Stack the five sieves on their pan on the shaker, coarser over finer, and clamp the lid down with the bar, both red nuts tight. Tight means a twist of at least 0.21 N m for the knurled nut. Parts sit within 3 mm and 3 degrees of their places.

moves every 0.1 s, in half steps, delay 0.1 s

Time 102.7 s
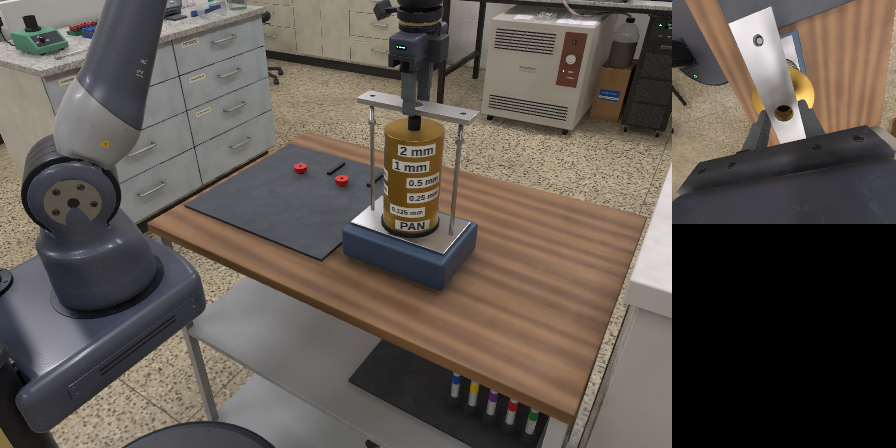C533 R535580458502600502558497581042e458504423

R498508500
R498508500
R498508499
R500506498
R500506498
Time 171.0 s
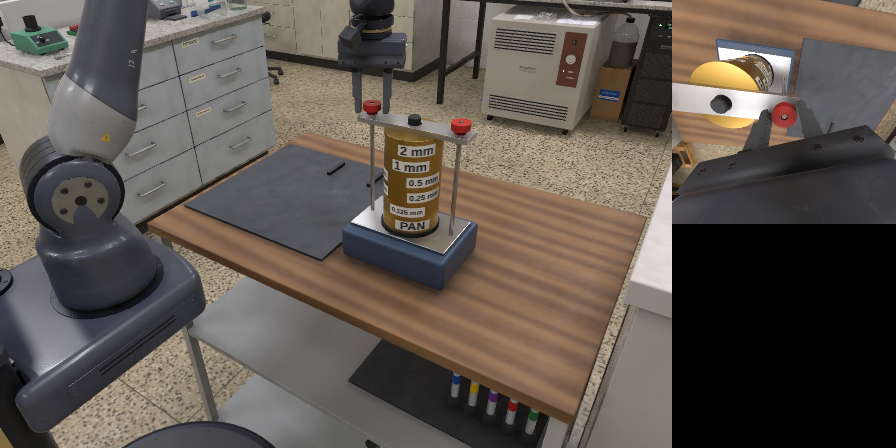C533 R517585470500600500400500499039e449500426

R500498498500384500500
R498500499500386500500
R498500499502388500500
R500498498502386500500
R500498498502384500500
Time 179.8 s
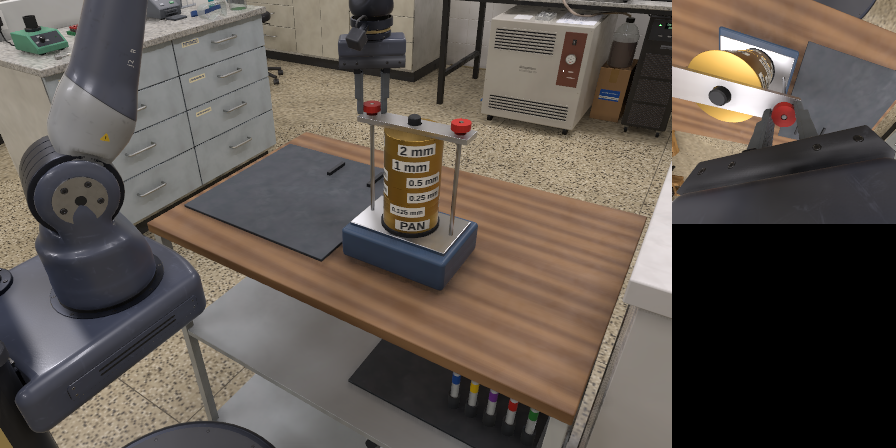C533 R517585470501600500403501526031e449500426

R500500498500616502500
R500500498500614500500
R500500498500614500500
R500500498500614500500
R500500498499614502500
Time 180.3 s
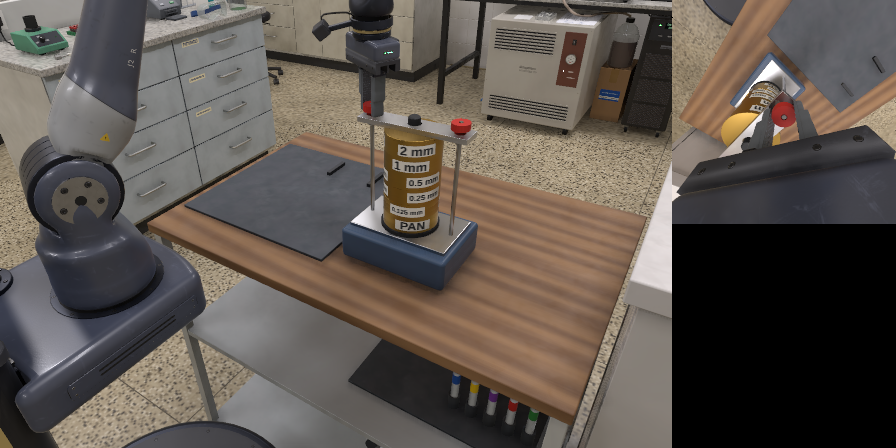C533 R517585470501600500479500598031e448500426

R500500498499614502500
R500500498500614500500
R500500498498612499500
R500500498498614500500
R500500498498614500500
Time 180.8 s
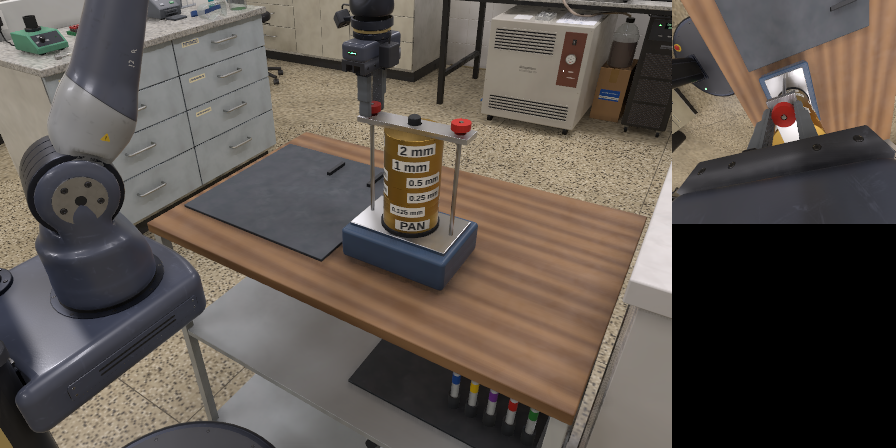C533 R517585470500600500577500564031e449500426

R500500498498614500500
R500500498498614500500
R500500498498614500500
R500500498498614500500
R500500498498608500510
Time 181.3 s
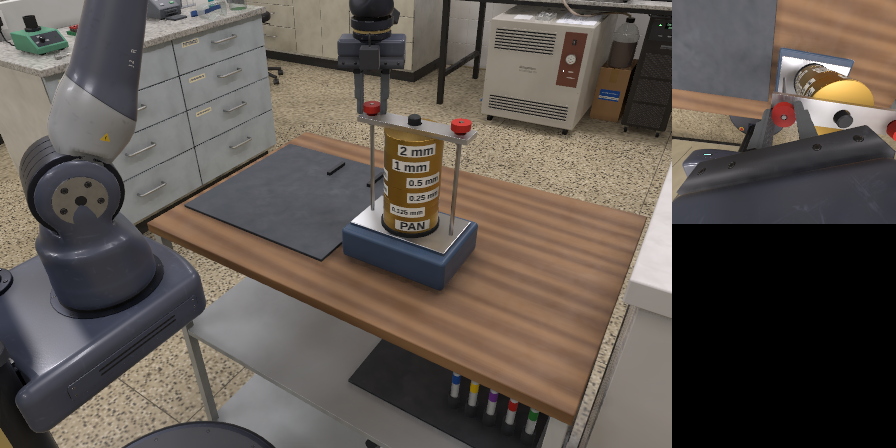C533 R517585470501600500592500462031e449500426

R500500498500568502509
hold
hold
R498498499498492500500
R498498499500452498500
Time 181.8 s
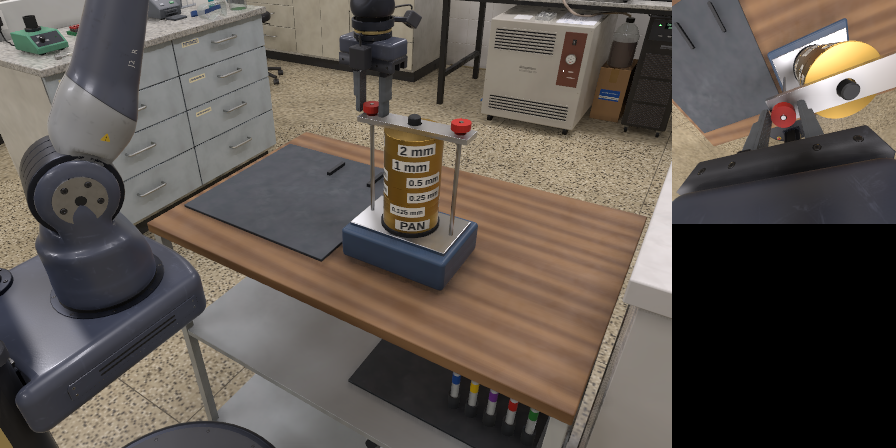C533 R517585470500600500578500438040e449500426

R500498498502408500500
R500498498500390500500
R500500500500388500500
R498500500502386500500
R500498498502386500500
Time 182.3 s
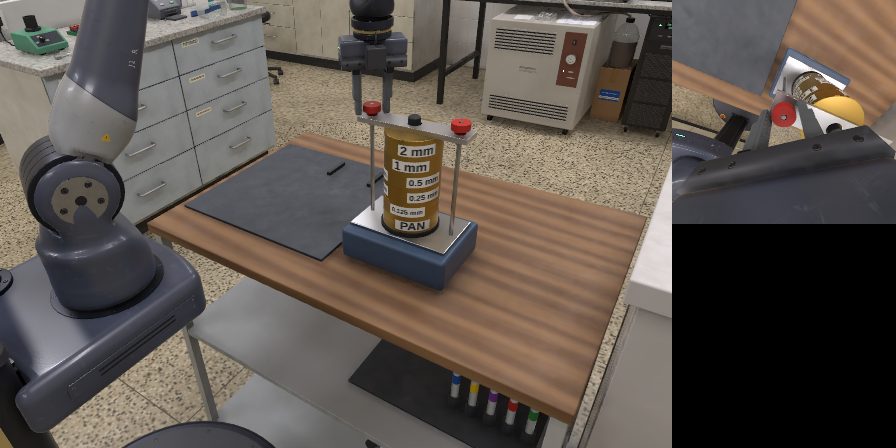C533 R517585470500600500595500532040e449500427

R500498498500386500500
R500498498500384500500
R500500498502386500500
R500500498502386500500
R500498498500384500500
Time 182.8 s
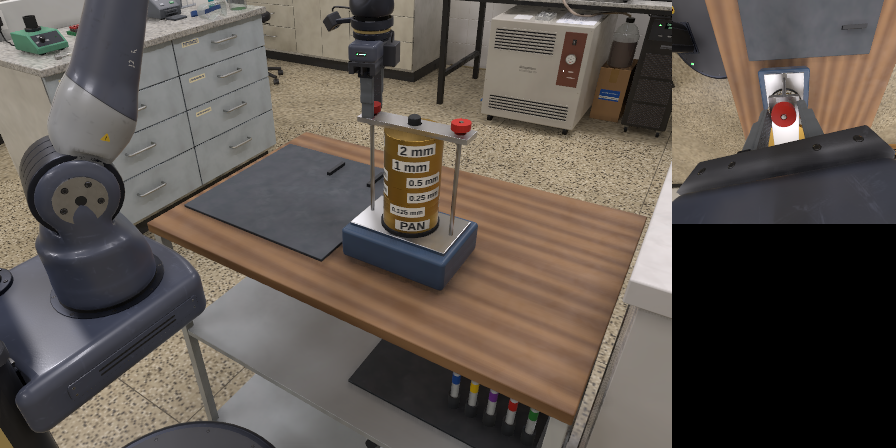C533 R517585470500600500516500599040e449500426

R498498499500386500500
R498500499500388500500
R500500498500386500500
R500498500502386500500
R500498500502386500500
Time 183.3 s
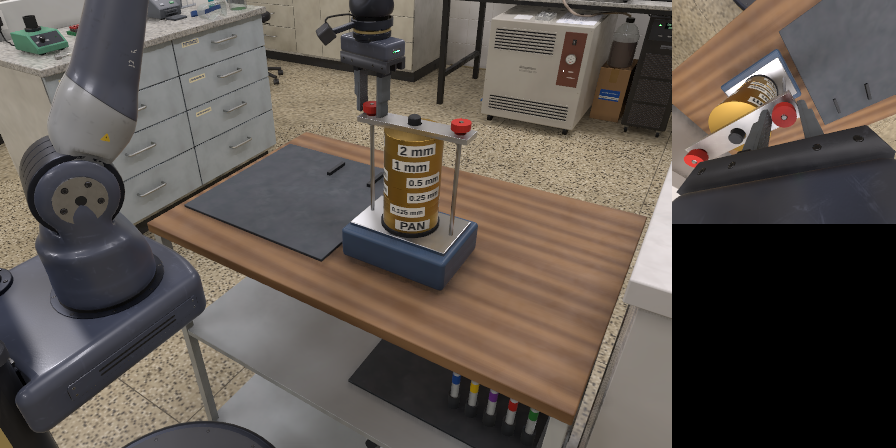C533 R517585470500600500419500559040e449500426

R500500498500386500500
R500500498500386500500
R500498498500388500500
R500498498500386500500
R498500499502384500500
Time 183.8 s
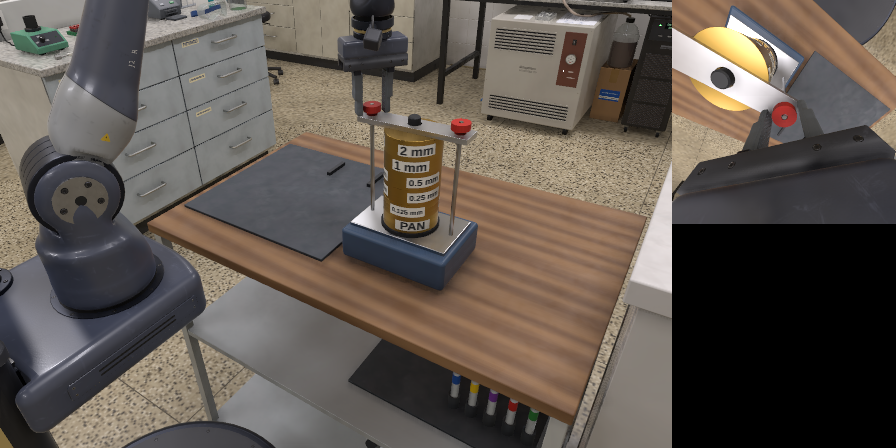C533 R517585470500600500411500455040e449500427

R498500499502388500500
R500498498500388500500
R500498498500386500500
R500500498502386500500
R500498498502394500484
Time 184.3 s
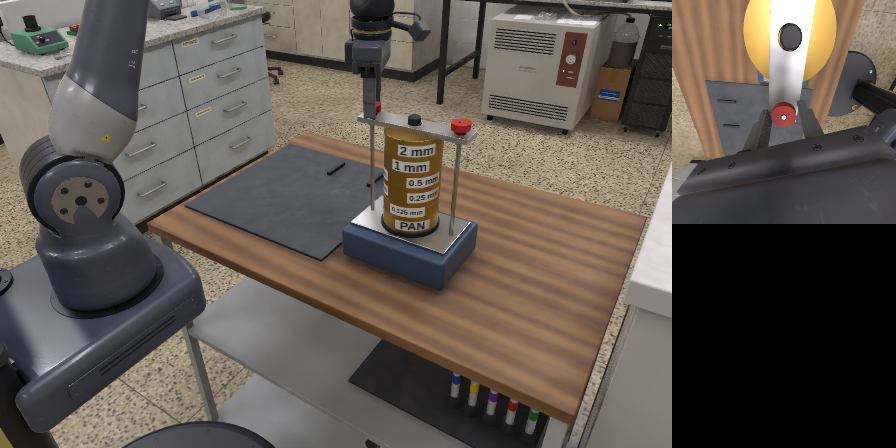C533 R517585470500600500498500400040e449500426

R500498498500434500500
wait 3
R500500498500500500492
hold
hold
R500500498500542500500
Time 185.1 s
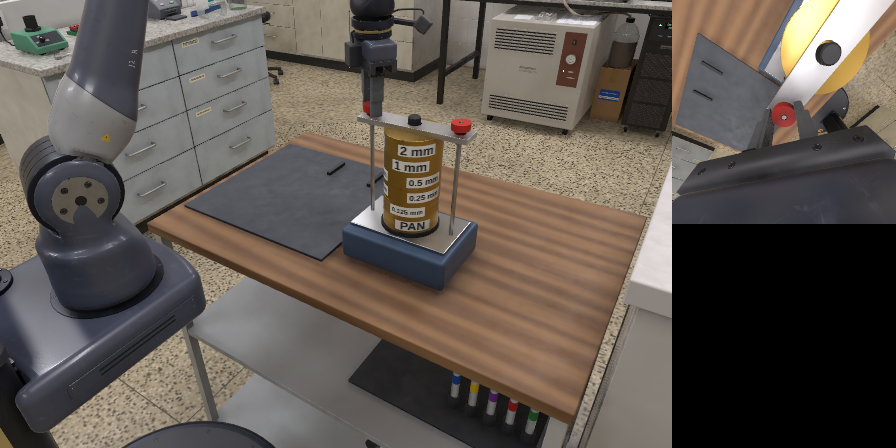C533 R517585470500600500527500404031e449500427

R500500498500584500500
R500500498500598500500
R500500498500598500500
R500500498498598500500
R500500498498596500500
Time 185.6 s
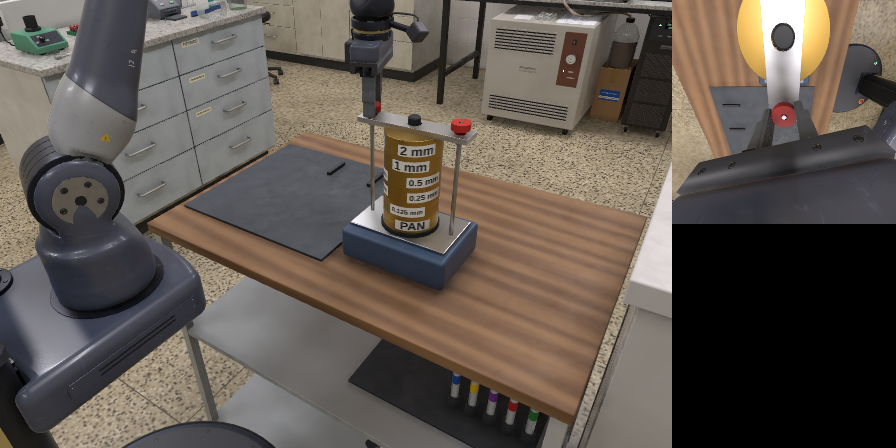C533 R517585470500600501451501413031e449500426

R500500498498596500500
R500500498498598500500
R500500498498598500500
R500500498499598502500
R500500498499598502500
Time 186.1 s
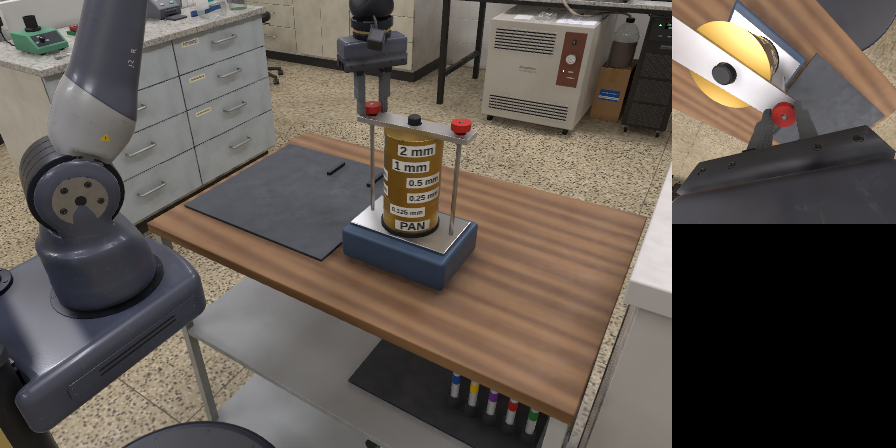C533 R517585470501600500401501488031e449500426

R500500498498598500500
R500500500500598500500
R500500500500598500500
R500500500500598500500
R500500498500596500500
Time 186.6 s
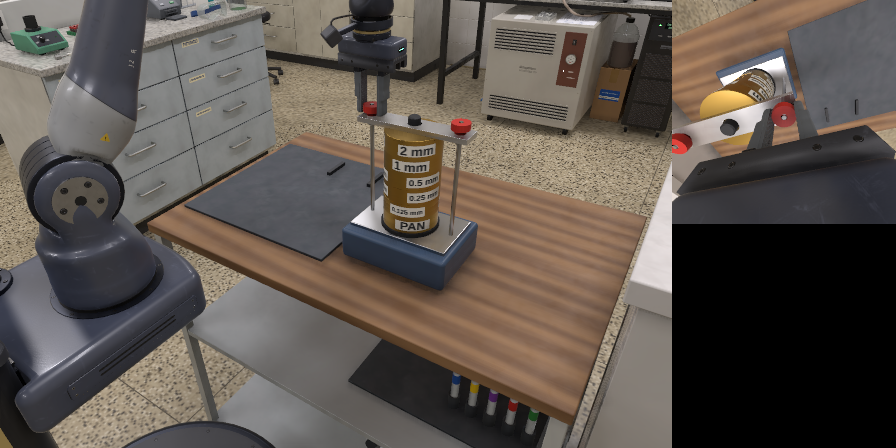C533 R517585470501600500432500573031e449500426

R500500498500584500500
R500500498500572500500
R500500498500566500500
R500500498499564502500
R500500498499566502500
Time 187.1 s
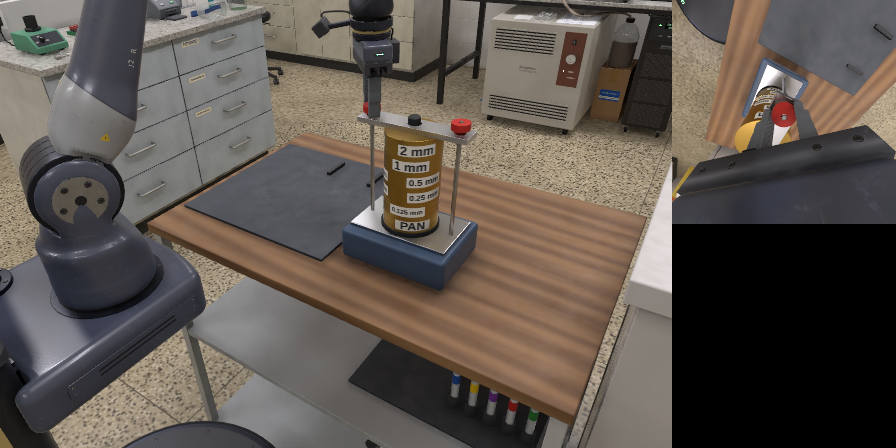C533 R517585470501600500498500600031e449500426

R500500498500562500500
R500500498500548498500
R500498498500498500500
hold
hold
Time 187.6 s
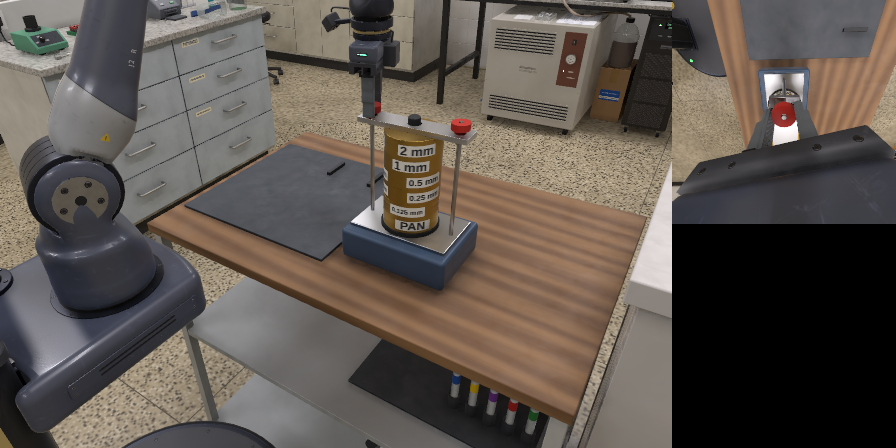C533 R517585470500600500528500596031e449500426

hold
hold
R500498498500520500500
R500498498500538500500
R500498498500530500500
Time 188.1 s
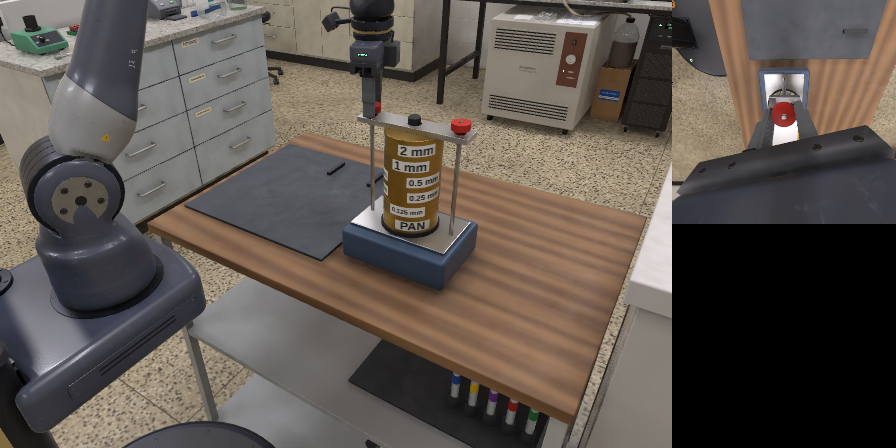C533 R517585470500600500540500591031e449500426

hold
hold
R498498499500514500500
R498498499500524500500
R500498498500518500500
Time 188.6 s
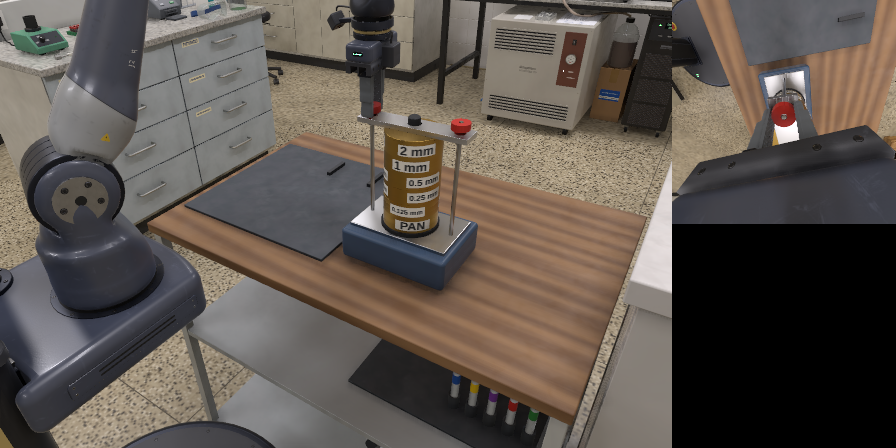C533 R517585470500600500551500586030e449500426

hold
R500498498500504500500
hold
R500498498500502500518
hold
